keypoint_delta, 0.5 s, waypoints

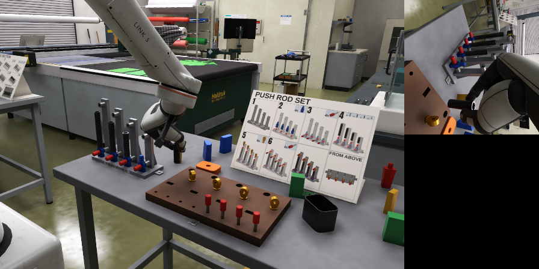R -73 341 861, 37 77 53, -83 1 56, 6, tips 21 46 176, 23 81 178, 9 65 89, -14 61 80, -31 60 72. Base. Camera 462, 1 33 94, 100 -2 0

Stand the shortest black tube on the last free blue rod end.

R392498548494500504504500497t503513497i502487496m500500500r499500500l501500500 B500500500
